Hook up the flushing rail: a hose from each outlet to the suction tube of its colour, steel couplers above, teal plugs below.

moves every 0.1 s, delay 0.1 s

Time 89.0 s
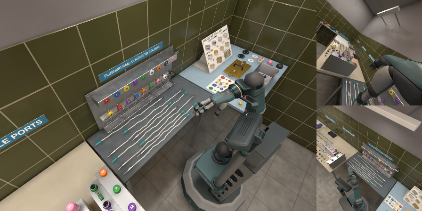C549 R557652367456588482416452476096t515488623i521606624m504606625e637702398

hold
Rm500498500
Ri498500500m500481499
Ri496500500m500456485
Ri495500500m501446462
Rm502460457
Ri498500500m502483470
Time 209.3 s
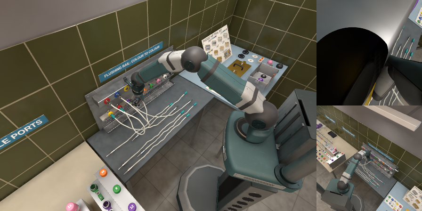C549 R463711427447578466558563552000t517538606i519554608m506544566e538599392

R502500500t500492503i499508501m500500502
Rt499496500i499504501m500500502
R500500501t500500499i500501500m500500504
R500498500t500501499i500499500
R503491499
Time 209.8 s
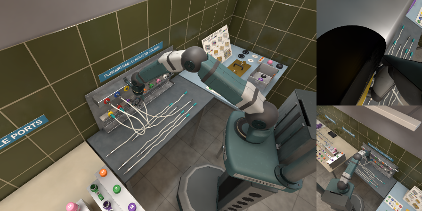C549 R463711427447578466558563552008t518530607i518564608m506543572e538599392

R506484498
R508480499501498500500
R511481502501496501500
R519483511503491502500
R528486519504486502500
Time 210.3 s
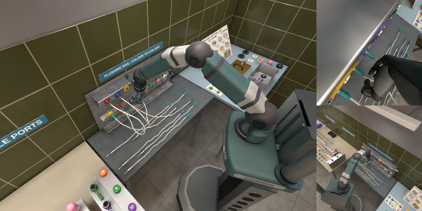C549 R467703426447578465556563555007t518531607i518563608m506543574e542592391

R533490524505484502500
R535494526506483502500
R534498527507482502500
R534500527508483502500
R534502527508483501500
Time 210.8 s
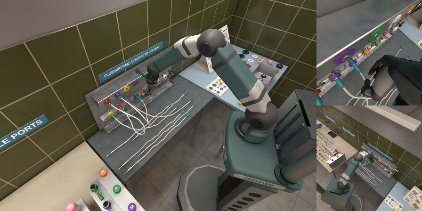C549 R483699438455579459535558574007t518531607i518563608m506543574e552583395

R533503526509483500500
R532506525509484500500
R531507525509484499500
R531508524510484499500
R530509523510484498500
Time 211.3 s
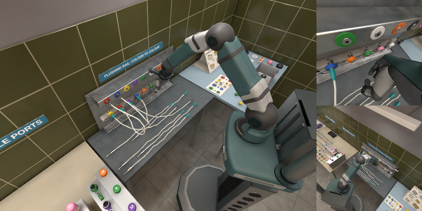C549 R501701452467586460509545589007t518531607i518563608m506543574e561581401

R530510522510484497500
R529511522511485497500
R528513521511485497500
R528513520511485496500
R527514519511485495500
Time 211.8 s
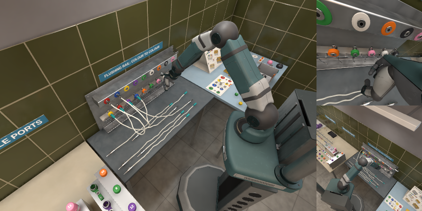C549 R516707464482594470484527595007t518531607i518563608m506543574e566582408

R527514519511486495500
R526516519511486494500
R525516518511486494500
R525517517511486493500
R525518517511487493500
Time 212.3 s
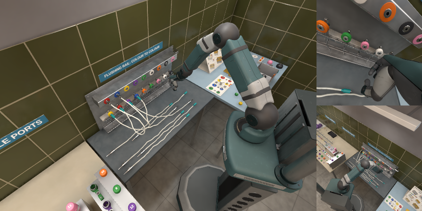C549 R530715474497599487461511591007t518531607i518563608m506543574e570587414

R525519516511487492500
R524519516511487492500
R523519516511487491500
R523520516511488491500
R522521516511488491500
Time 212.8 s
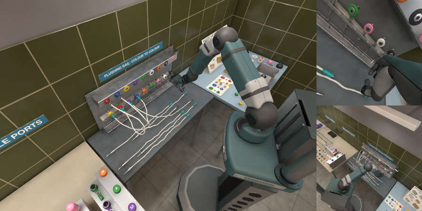C549 R543725484513599508441501581007t518531607i518563608m506543574e574594422

R522522516511488490500
R522522515511489490500
R521522515510489490500
R516518513508491491500
R511513509506494493500
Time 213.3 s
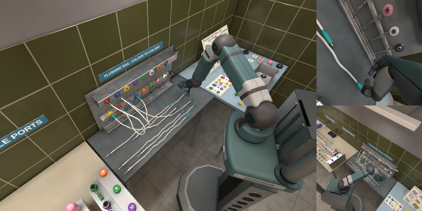C549 R555737493526591531425499566007t518531607i518563608m506543574e577606429

R506506504
R502502501501499499500
hold
R500500500
hold
hold
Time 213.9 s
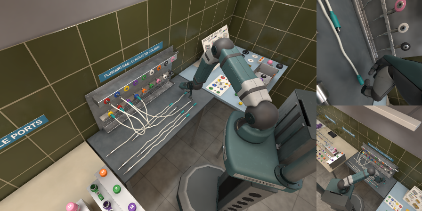C549 R558740496530588537421500562007t518531607i518563608m506543574e578610430

R498508498
R496516496500499500500
R497518496
R498516497
R499513498
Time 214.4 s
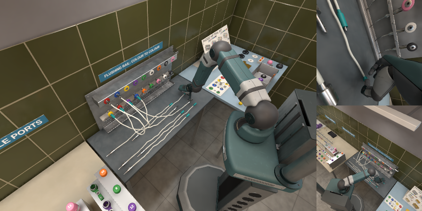C549 R557746494529588538421500561007t518531607i518563608m506543574e577614431

R500511499
R500507499501500500500
hold
hold
R500502499t500504500i500496500
hold
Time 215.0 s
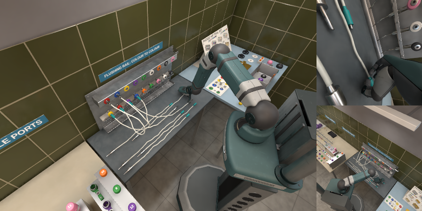C549 R557749494529588539421499561007t517531606i518562607m506543574e576618432

Ri500496500
Rt500502500i500496501
R501503500i500496501
Rt500502500i500496501
Rt500497500i500498501
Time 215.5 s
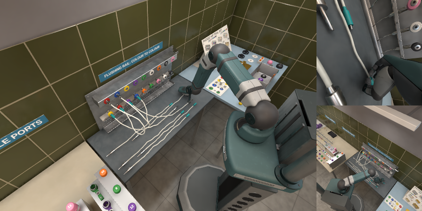C549 R556749494529588539421499561000t517536606i519557607m506543574e576618432

R502502499t502508495i502491495m500500499
R501498499t503518489i504483489m500500497
R501493500t504525483i505478483
R500485500t504523485i505480485m500500497
R501480500t503520488i504483488m500500497
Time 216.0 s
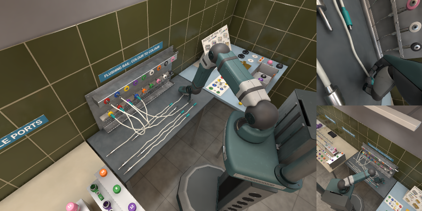C549 R557748494529588538421500561000t518538605i519554606m507544572e576617432

R500479501t502516491i503486491m500500497
R500482500t502513493i503488493m500500497
R500489500t501512494i502489494m500500497
Rm500500497
hold
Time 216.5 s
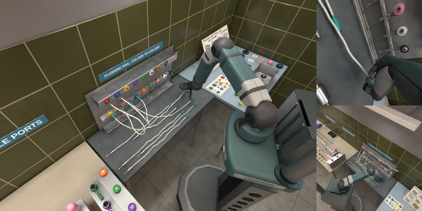C549 R557739494529588538421500561000t518537606i519554607m507544567e577609430

Ri502488493m500500497
R499500498
R492501490499499501500
R483501481498497501500t502513493m500501499
R477501474498496501500
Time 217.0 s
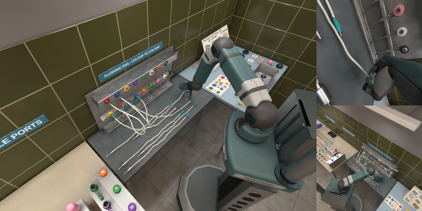C549 R556739493528588538420500560000t517537606i519554608m507544563e576608429

R474501470498495502500
R473502469498495502500
R472502469497495502500
R472501469497495502500
R473501469497494501500
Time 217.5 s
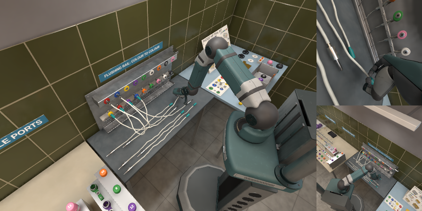C549 R542740478523590537416500554000t517537606i519554608m507545563e568606425

R477500475498492497500
R481499481499489494500
R483496485499486491500
R484494487499485489500
R483491489499484489500
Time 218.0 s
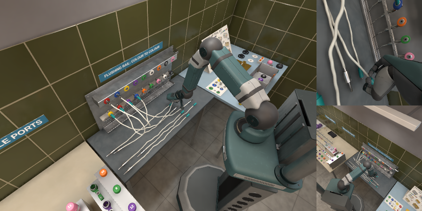C549 R532739466523590538408508538000t517537606i519554608m507545563e560603419

R483489489499484489500
R482488489499484489500
R482487490499484490500
R482486490499484490500
R481485490499483490500
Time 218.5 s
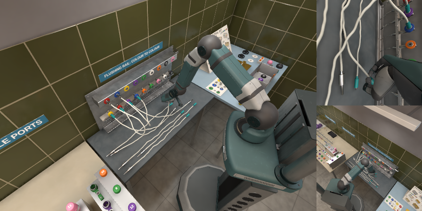C549 R523734460529585545404527510000t517537606i519554608m507545563e556598413

R481484490499483490500
R480483490499483491500
R480483491498484491500
R480483491498483491500
R480483491498483491500
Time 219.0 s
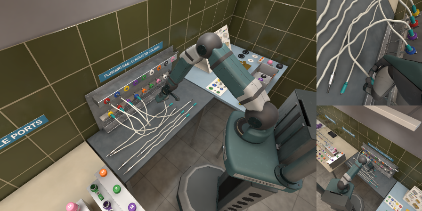C549 R513725456528580552412543481000t517537606i519554608m507545563e553592406

R479483491498483491500
R478482491498483491500
R477483492498483492500
R477484493498484492500
R477485496497486492500
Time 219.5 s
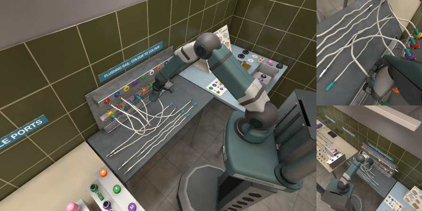C549 R502716451524578558431556454000t517538606i519554608m507545563e550590400

R480490502498490494500
R484495506499494497500
R491498505
hold
R500500500500500500500
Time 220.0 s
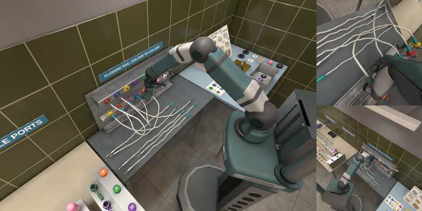C549 R492711452521577560444560442000t517538606i519554608m507545563e547593399

R500500500
hold
hold
R495500503499499499500
R491500505499499498500
R492500505
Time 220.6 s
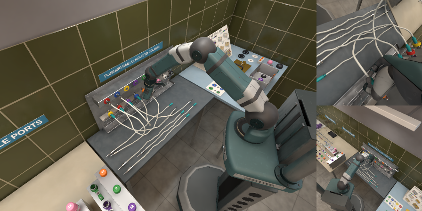C549 R492711453521577560445560442000t517538606i519554608m507545563e546594400

R495500503
R497499503500500500500
R497500503
R494499506
R491498508t502516491i503486491
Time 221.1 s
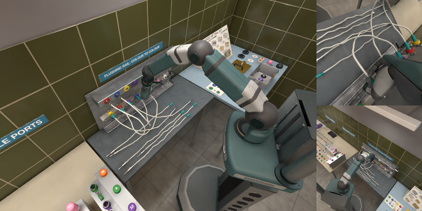C549 R489711454522578559446560441000t518538606i519554608m507545563e545597400

R489497511t503518489i504483489
R488497512t502520487i504481487
R489498510t503522485i505479484
Rt503524482i505477482
Rt503525482i505477481
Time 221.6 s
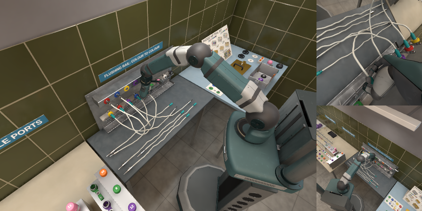C549 R487711456522578559446560441000t519538605i519554607m507545563e544600401

hold
R492497508
R494498506
R496498503
R499499500
R501499498
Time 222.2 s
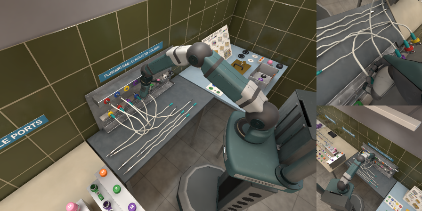C549 R487711456522578559446560441000t519538605i519554607m507545563e544599401

R501500498
R501500498
hold
hold
Rt503523484i505479483m500500501
Rt501512493i502489492m500499505
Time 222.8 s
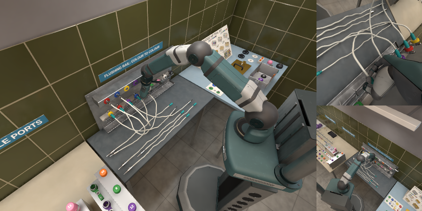C549 R487711456522578559446560441000t518538606i519554608m507545563e544598401

Rt500498501i500503499m500498508
Rt499493501i498508500m500500506
Rt499492501i498509500m499500506
Rm499500505
Rt500498500i500502500m500500502
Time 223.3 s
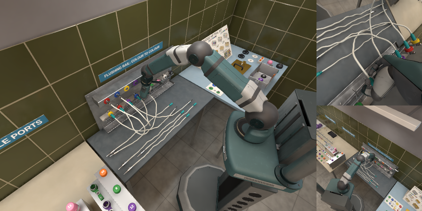C549 R488711455522578559446560441007t518531607i518562608m506543572e544598401

Rm500500501
R501495499t500501500i500499500
R503488496
R507479491500499500500
R513473487
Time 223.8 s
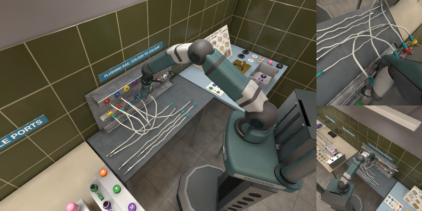C549 R489708454522578559446560441007t518531607i518563608m506543574e545596400

R515471487
R514476488
R510484492
R505493497
hold
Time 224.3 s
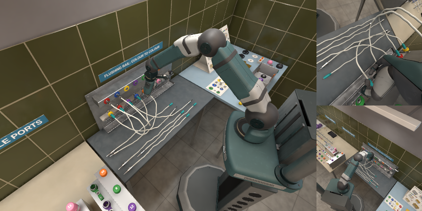C549 R495696448521578560446560441007t518531607i518563608m506543574e552583394

hold
R500500500
Rt500499501i499501502
Rt501493509i498509511
Rt501477517i497525517
Rt499466515i497534513
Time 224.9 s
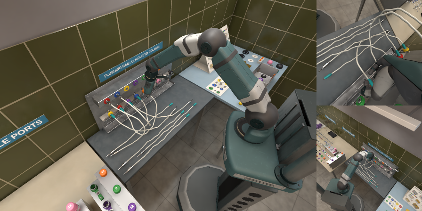C549 R495696448521578559446560441015t518527613i516570616m506543574e552583394

Rt499466506i500527504
Rt497479500i501516498
Rt498490498
hold
hold
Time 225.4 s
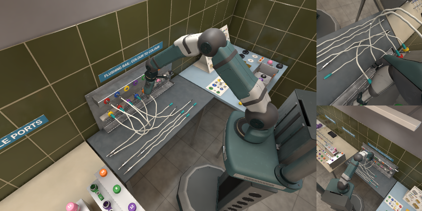C549 R495696448521578559446560441071t516488623i515605624m506543574e552583394

hold
hold
hold
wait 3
R506504502500504502500t500506501i500494501
R513508504501509503500t500518502i500483502
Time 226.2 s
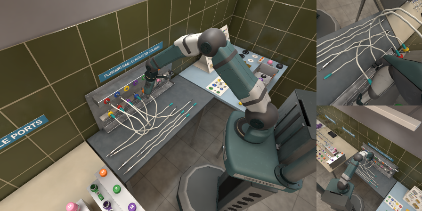C549 R495696449521578559446560441071t515488623i515605624m506543574e552583394

R520511506501513505500i500484501
R524514507502516506500t500513500i500488500
R525515508502518507500t500512500i500489500
R525516508502518507500t500513500i500488500
R525515508502517507500t500512500i500488500
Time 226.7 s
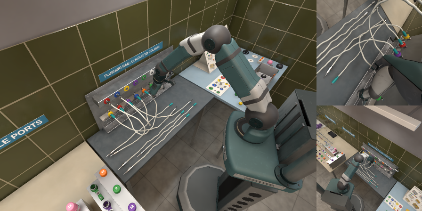C549 R506703452529579554426554460037t515511625i515582625m506543574e556581397

R525515508502517507500t500510500i500488500
R525515507501517508500t500509500i500488500
R525515507501517508500t500509500i500492500
R525515508501517508500t500509500i500494500
R525515508501517508500t500505499i501493499
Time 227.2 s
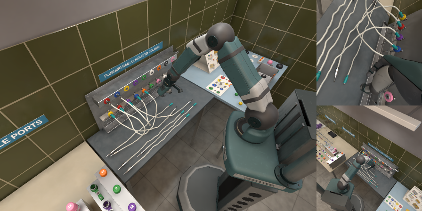C549 R520711456533582546411543487013t515526625i515566626m506543574e560581401

R525515508501517508500t502519493i504478492m500500498
R525515508501516508500t500506498i501493498m500501500
R525515508501516508500t501515495i502488495m500500498
R526515508501517508500t499492502i498509503m500500501
R526515507501517508500t499492503i498511503
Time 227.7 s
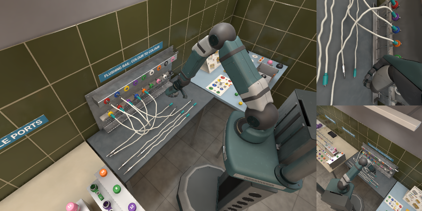C549 R532719459534586537406530517000t516540621i518551622m506543572e564584408

R525515508501516508500m500500502
R526515508502516508500
R526515508502517509500
R526515507501517509500
R526515507501516509500
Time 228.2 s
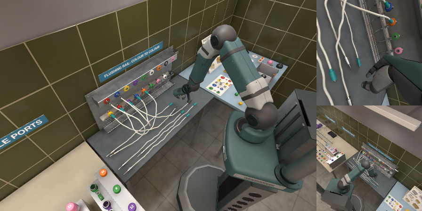C549 R546728463530591529412514546007t515531624i516562625m506543574e569589415

R527515507502516508500
R526514507502515508500
R522512505501513507500
R516508503501509505500
R509504502
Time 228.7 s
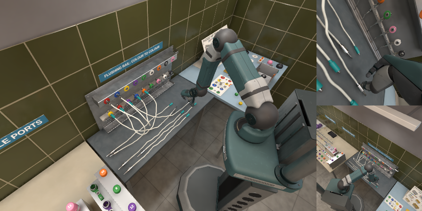C549 R558735466523594523426501567007t515531624i516562625m506543575e574596423

R503501501501501501500
hold
R501500500500500500500
hold
R500500500
R500502500
R500509501
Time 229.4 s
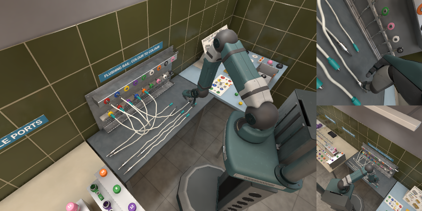C549 R559735466523594524428500569007t515531624i516562625m506543575e576597424

R500517502500499499500
R500519502
R500517500
R500515499501500500500
R500512499
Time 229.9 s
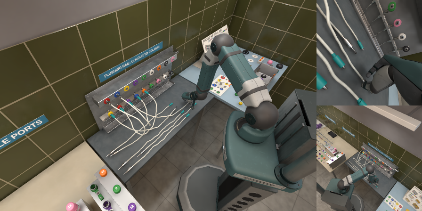C549 R559743467523594524427501569007t515531624i516562625m506543575e575604427

R500507499
Rt501502500
Rt501507498i500496499m500500498
R500504500t502512497i501490497m500500497
Rt503517495i503485495m500500497
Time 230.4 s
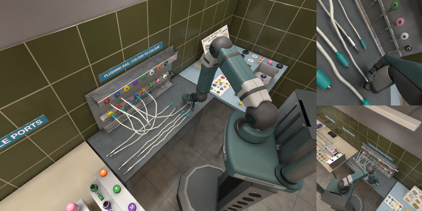C549 R559745466523594525427500568005t514533624i516562625m506544574e574607428

Rt502515495i502485495m500500497
R501502499t502514495i503486495m500500497
R501501499i503485494m500500497
Rt502515494m500500497
Ri502484494m500500497
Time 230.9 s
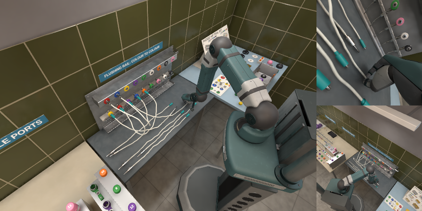C549 R559745467523594525427499568000t516539623i517558624m506544569e574607428

Rm500500497
Rm500500497
R500501499t501516494m500500497
R500498499t502516494m500501498
R500493499i503484494m500501498
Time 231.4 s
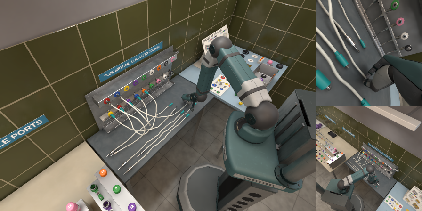C549 R559745467523594525427500568000t516539623i517557624m506544564e574607428

R500485500t501513495i502486495
R500479501t500508498i500492498
R501479500t499506498i499494498
R500483500t500507498
R500490500i501493498
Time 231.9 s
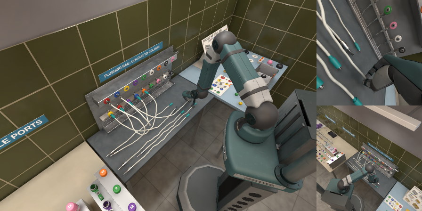C549 R559737467523594525427500568000t515539623i516557625m506545562e575600425

hold
hold
hold
R491493495499496498500t501508498
R481485490499491496500
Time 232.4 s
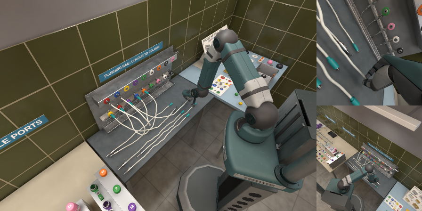C549 R559735466523594525427500568000t515538624i516557625m506545562e576597424

R472478485499487495500
R467475481499484494500i501492497
R464472480499483493500t501509497i501491497
R464472480499483493500t501511496i502489496
R464472480499483493500t501513495i502487495
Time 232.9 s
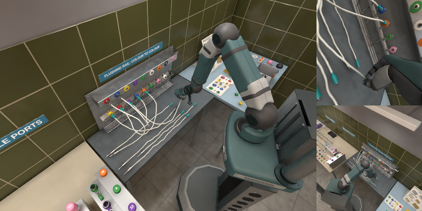C549 R543722458526592530412510546000t515539624i516557625m506545562e570586414

R464473480499482493500t502515494i503485494
R464473480499482493500t502517493i503483493
R464473480499483493500t501515494i502485494
R465473480499483493500t501517493i502483493
R465474481499483493500t502519492i503481492
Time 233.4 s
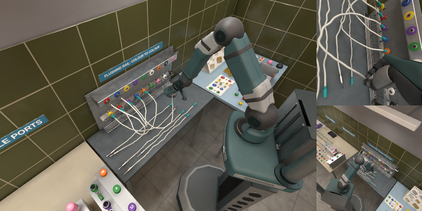C549 R525708448527589538404523516000t515539624i516557625m506545562e566575399

R466474482499483493500
R466474482500483493500t502516494i503484494
R467475482500483493500t502514495i503486495
R468476483499483492500t501508497i501492497
R469478484499483492500
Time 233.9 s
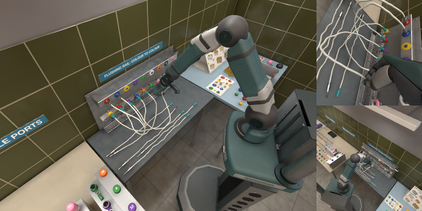C549 R508694439526585546408536486000t516539624i517557625m506545562e564570388

R470479486500483492500
R472480487500484492500t501511497i502490497
R474481488499484492500t501510497i502491497
R476484490500484492500t501512496i502489496
R478486493500483492500t501514495i502486495
